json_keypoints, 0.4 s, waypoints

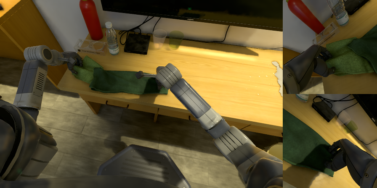R 510 6 516, 0 -1 -100, 99 11 0, 35, tips 12 21 124, 21 71 125, 4 70 125, -13 66 122, -28 67 109. L 517 443 519, 1 0 -100, -100 -1 -1, 38, tips 16 -22 124, 22 -74 125, 4 -76 125, -13 -71 122, -28 -73 109. Camera 96 13 1104, 49 10 -86, 20 -98 0
{"right": {"points": [509.4, 7.6, 636.5, 482.7, 3.5, 516.4, 537.3, 9.4, 516.6], "thumb": [12.4, 20.7, 124.1], "index": [20.6, 71.0, 124.6], "middle": [4.1, 70.2, 124.9], "ring": [-12.9, 65.9, 121.5], "little": [-27.9, 67.5, 109.3]}, "left": {"points": [515.4, 443.8, 638.7, 488.2, 443.0, 518.3, 545.8, 443.6, 519.1], "thumb": [15.6, -22.4, 124.0], "index": [21.8, -74.0, 125.0], "middle": [3.5, -76.1, 124.8], "ring": [-12.6, -71.0, 121.7], "little": [-27.8, -73.3, 109.0]}}

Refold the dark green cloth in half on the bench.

{"right": {"points": [508.4, 23.6, 632.5, 481.3, 19.7, 512.4, 536.2, 25.6, 512.5], "thumb": [15.2, 20.9, 123.6], "index": [20.7, 71.2, 124.7], "middle": [4.1, 71.5, 124.6], "ring": [-12.9, 65.8, 121.6], "little": [-27.8, 67.3, 109.3]}, "left": {"points": [538.4, 459.6, 634.7, 509.6, 464.8, 514.8, 566.6, 454.8, 514.6], "thumb": [15.4, -22.5, 124.0], "index": [21.2, -75.8, 124.8], "middle": [3.6, -76.3, 124.8], "ring": [-12.6, -71.9, 121.8], "little": [-27.8, -73.2, 109.0]}}
